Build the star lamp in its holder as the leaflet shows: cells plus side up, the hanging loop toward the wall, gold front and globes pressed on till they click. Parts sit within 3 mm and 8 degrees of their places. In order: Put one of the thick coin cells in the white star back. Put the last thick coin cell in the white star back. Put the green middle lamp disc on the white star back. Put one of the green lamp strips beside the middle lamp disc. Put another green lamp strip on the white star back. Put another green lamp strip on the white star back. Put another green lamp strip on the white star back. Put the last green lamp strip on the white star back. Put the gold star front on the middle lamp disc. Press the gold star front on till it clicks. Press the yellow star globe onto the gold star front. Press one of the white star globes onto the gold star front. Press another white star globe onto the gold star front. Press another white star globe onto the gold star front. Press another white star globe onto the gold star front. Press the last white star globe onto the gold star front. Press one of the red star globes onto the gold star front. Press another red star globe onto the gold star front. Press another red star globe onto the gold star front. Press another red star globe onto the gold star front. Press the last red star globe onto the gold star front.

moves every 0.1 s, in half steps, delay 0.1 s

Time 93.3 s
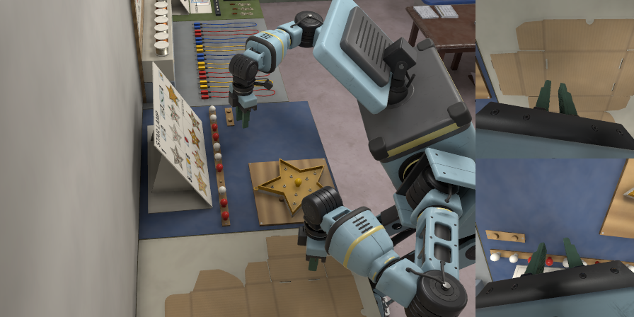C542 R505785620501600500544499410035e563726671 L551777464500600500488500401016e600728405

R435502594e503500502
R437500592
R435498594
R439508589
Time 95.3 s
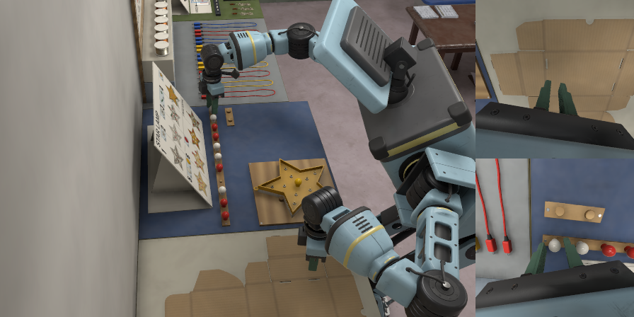C542 R482799653500600499543500410035e557734665 L551777464500600500488500401016e600728405

hold
R500500500
hold
R500496500
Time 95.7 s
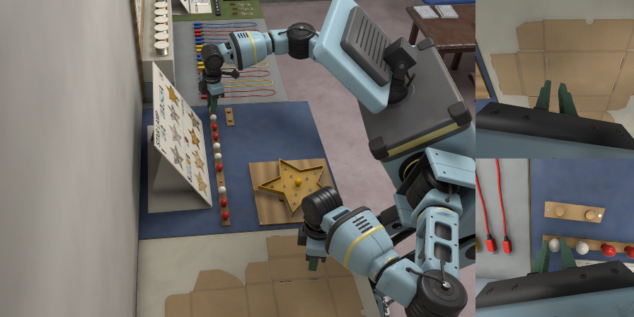C542 R482799653500600500543500410021e557734665 L551777464500600500488500401016e600728405

R500474500
R502446497
R515426481
R532424464500502500500
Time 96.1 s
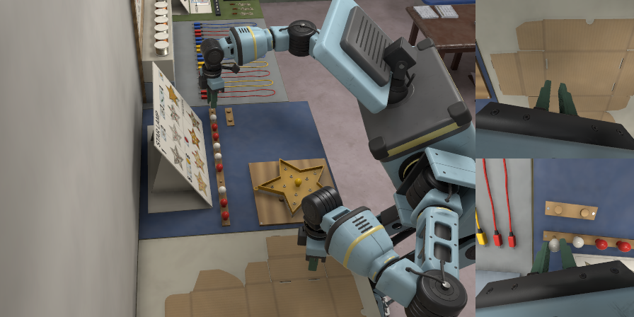C542 R483789651499600500543500410021e559730667 L551777464501600500488500401016e600728405

R550448442e528470526
R562478424501502498500e527478524
R568496416
R568500416498502499500
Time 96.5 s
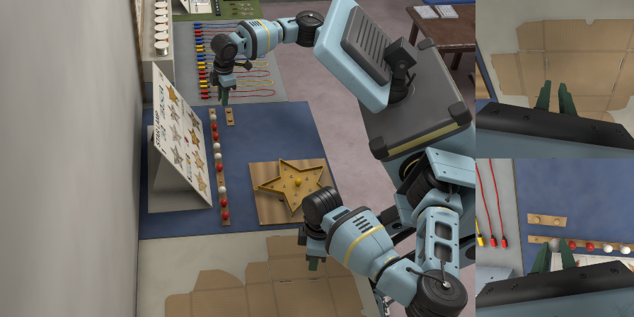C542 R495782637499600501541501409021e564725672 L551777464500600500488500401016e600728405

R569504417
R569502417498502499500
R569502414499502497500e495494497
R569502414499502497500e488492492
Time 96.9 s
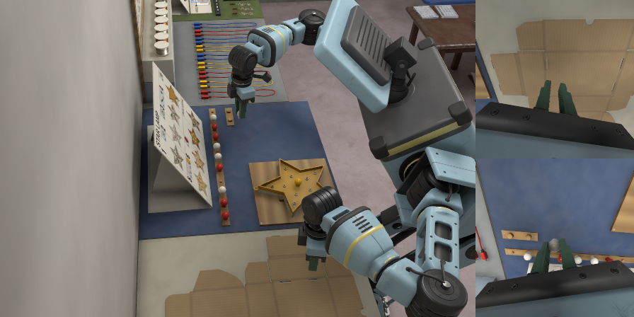C542 R510782619499600500540501408021e565725673 L551777464501600500488500401016e600728405

R569502414e487494487
R568500416498502499500e480492479
R568502416e475490473
R569502414498502499500
